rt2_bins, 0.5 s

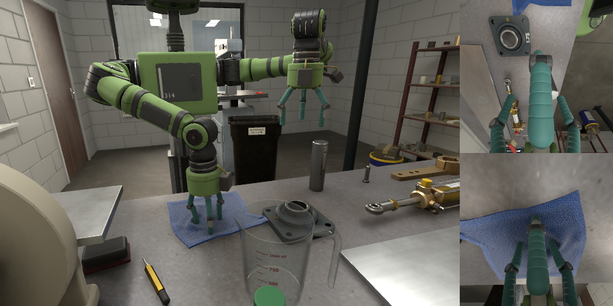R 528 24 13, 1 2 -100, 50 -86 -1, 59. L 484 289 238, -1 0 -100, -87 -50 1, 93. Camera 1049 -37 372, -92 21 -32, 24 97 -3

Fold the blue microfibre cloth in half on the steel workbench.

0 128 128 128 128 128 128 110 178 103 58 128 127 128 39
